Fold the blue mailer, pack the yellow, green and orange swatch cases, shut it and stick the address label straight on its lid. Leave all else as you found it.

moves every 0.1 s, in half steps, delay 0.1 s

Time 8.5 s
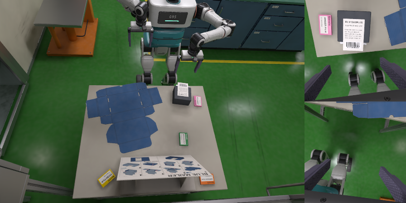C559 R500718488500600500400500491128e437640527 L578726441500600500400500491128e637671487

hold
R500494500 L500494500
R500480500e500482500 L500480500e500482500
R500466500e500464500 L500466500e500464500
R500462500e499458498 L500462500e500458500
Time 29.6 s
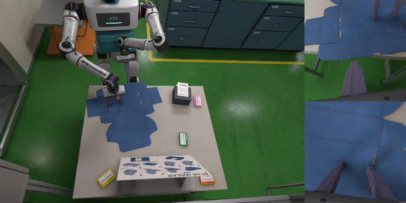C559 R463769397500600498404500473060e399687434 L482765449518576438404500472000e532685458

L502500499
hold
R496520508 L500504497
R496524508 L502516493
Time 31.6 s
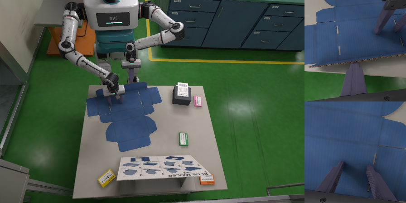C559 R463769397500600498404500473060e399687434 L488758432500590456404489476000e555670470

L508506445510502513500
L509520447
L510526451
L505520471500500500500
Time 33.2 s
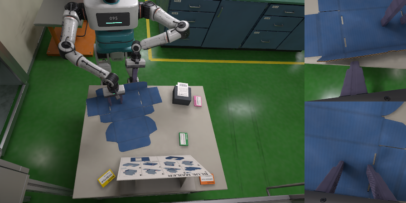C559 R463769397500600499404500473060e399687434 L495761439499593462404489475000e564672476

L583514519502496480500
L551510511503498488500
hold
hold
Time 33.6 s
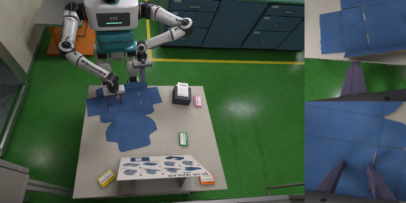C559 R463769397500600499404500473060e399687434 L509764443509593464404499474000e570671482

L500502497
L502502493
L513498467
L519494440500502500500
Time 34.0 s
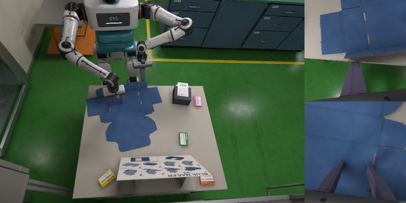C559 R463769397500600499404500473060e399687434 L510763440510593464404500473000e570670482

L509486427498504507500
L492480428495506514500
L469480435493508521500
L450486445493512526500e500502500
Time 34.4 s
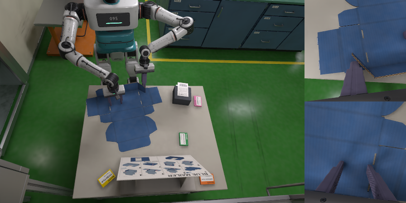C559 R463769397500600499404500473060e399687434 L508759425499592461403490478000e571670484

L436496464492514529500
L428504485491512530500
L429512510493508521500
L439518525497504510500
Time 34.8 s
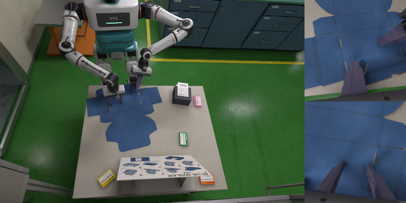C559 R463769397500600499404500473060e399687434 L493760422478588457405470487000e570674483

L462514520
L488508507500500503500
L500504500
hold
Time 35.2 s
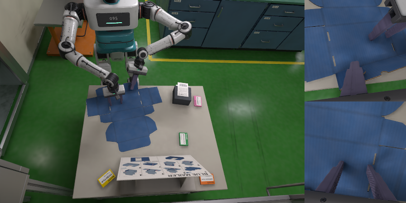C559 R463769397500600499404500473060e399687434 L488761425476587456406468488000e569676481

hold
L506498498502500499500
L536468494502498496500
L568440490505496491500
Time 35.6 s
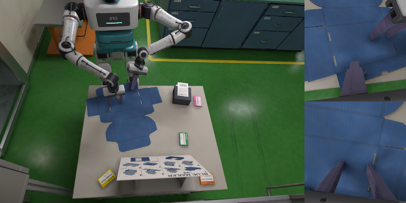C559 R463769397500600499404500473060e399687434 L490760425477587457406469488000e570676481

L583436486514494482500
L584448480524492476500
L580470463533490474500
L575492446540492476500
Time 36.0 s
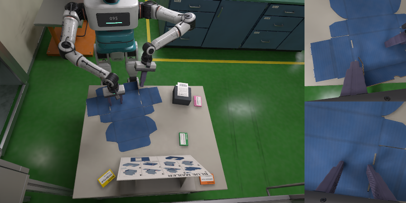C559 R463769397500600498404500473060e399687434 L508747421492594467403484480000e572665487

L571516435536494484500
L567534427528496493500
L564544422522498498500
L559552423516500500500
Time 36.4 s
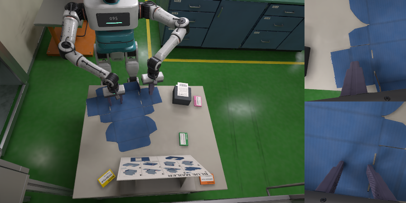C559 R463769397500600499404500473060e399687434 L525752404501600494403499474000e559669473

L546572439510500503500
L531590458506500501500
L514574476502500499500
L504544489
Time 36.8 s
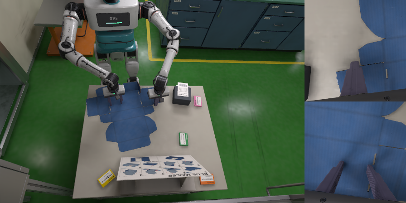C559 R463769397500600499404500473060e399687434 L531766396499600501403499474000e551679466

L497520492
L491510495
L488504494
L488504494
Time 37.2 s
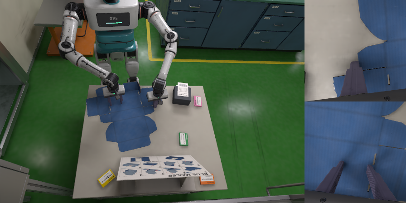C559 R463769397500600499404500473060e399687434 L530770395500600500403500474000e548683465

L488504494
L488502494
L488492494
L487478493e499482498
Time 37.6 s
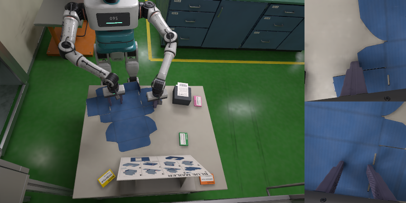C559 R463769397500600499404500473060e399687434 L530769395501600500403501474000e547683464

L484470492e496476498
L481472492
L482484494
hold
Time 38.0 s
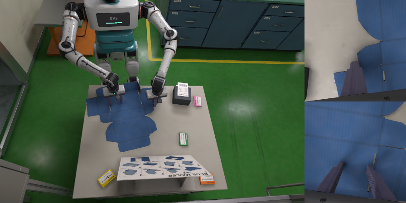C559 R463769397500600499404500474060e399687434 L529763394501600500403501474000e547678464

hold
hold
L484492492
L478480492
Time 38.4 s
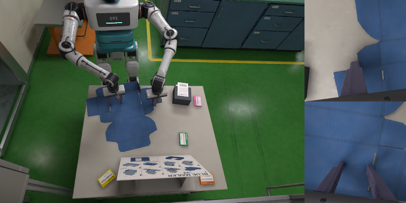C559 R463769397500600499404500474060e399687434 L529763394501600500403501474000e547678464

L473476491
L469480489497500505500
L454488483486500518500
L436498477473502531500
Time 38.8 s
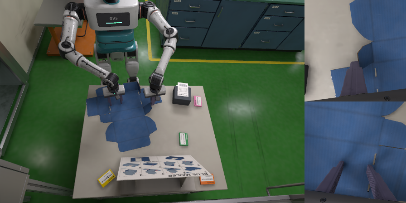C559 R463769397500600498403500474060e399687434 L523755392496600496404495473000e548675465

L425510470467502539500
L434512468470500536500
L439518471480500523500
L445532475491500512500
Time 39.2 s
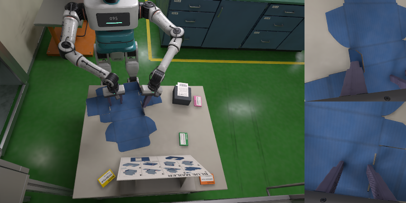C559 R463769397500600499403500474060e399687434 L508758387473593476408468478000e556680469

L447544478498500504500
L455546482
L473530491
L492512496
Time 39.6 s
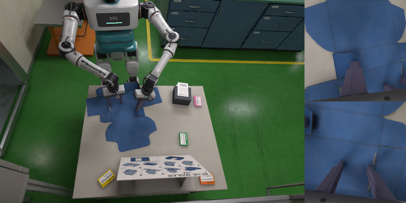C559 R463769397500600499403500474060e399687434 L499766383471593475408466479000e550684466

hold
hold
hold
L506498501
L526470507505500496500
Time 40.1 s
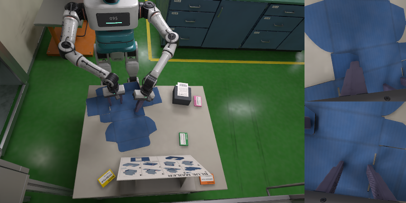C559 R463769397500600499403500474060e399687434 L499766384471592475408466479000e550684466

L550440515510500490500
L556424520513500485500
R495524509503498500491 L545426525516496485515e500440503
R489482509 L519448534519472498500
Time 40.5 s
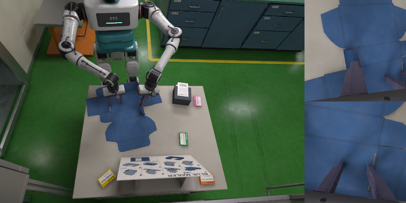C559 R463769397500600499403500474060e399687434 L508752387479596481406475476000e553677467

R479438512500498500475e466456496 L489474541517450512528
R470420513483500495500 L478488543515444516500
R459438525474500493500 L476492537514446515500
R449456529467500490484 L472498529517446515511
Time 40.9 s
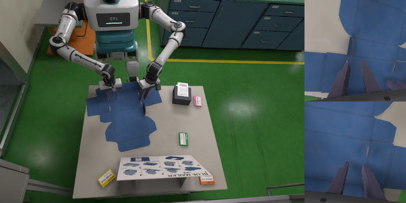C559 R458757401502600491404500473035e390680434 L507746396478596486423474442028e556669471

R445464533461502490500 L468504527521444517500
R441468538459500489488 L467510529522442518510
R438468544456500489500 L464512528522440518500
R439476558463500488495 L463512527523438520510
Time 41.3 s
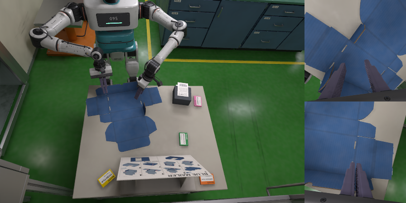C559 R445749408510591461403499474004e367673439 L500747403471595489459477412049e558669472

R441494577477500493500 L461512525523438520500e507500505
R444518582490500497500 L460520524523440520510e501496502
R453544567 L454528523522440518500e500502500
R470568533 L452548517520450515500e494518492
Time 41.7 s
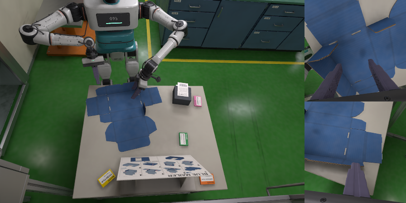C559 R432749424515583446403501474000e351675446 L491751408462592490507492401069e559669473

R495588487 L452576504512472509500e477536477
R507580467 L461582495505490503500e468538472
R505542481 L481560495e479528483
L496536498e492522493
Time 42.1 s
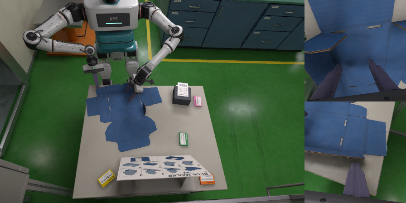C559 R431765422514584447403500474000e351684447 L481766409459591490526501403069e555675469

L501530502
L501528502
L501530502
hold
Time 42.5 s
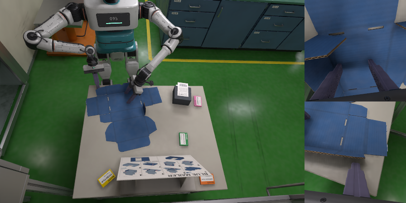C559 R431765423514584447403500474000e351685446 L481768409458590489526500403069e554677468

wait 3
R501502494
R501504492
hold
hold
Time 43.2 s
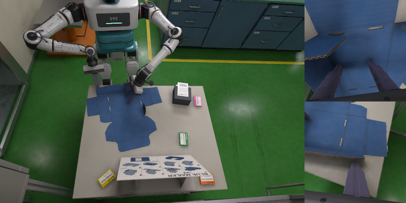C559 R431765422514584447403500474000e351685446 L481768409459590489526500403069e554677468

hold
R505496468511500504500e509474493
R514486440522500506500
R531476435519498498500
R542472444509494488500
